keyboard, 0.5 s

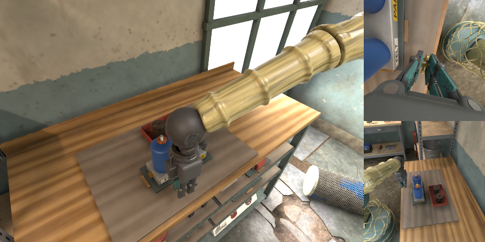R 13 517 309, 0 100 -1, 48 -1 -88, 15. Camera 593, 1 65 76, 100 -1 0

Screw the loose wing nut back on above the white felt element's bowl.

> a21 r114 w30 q9 x6
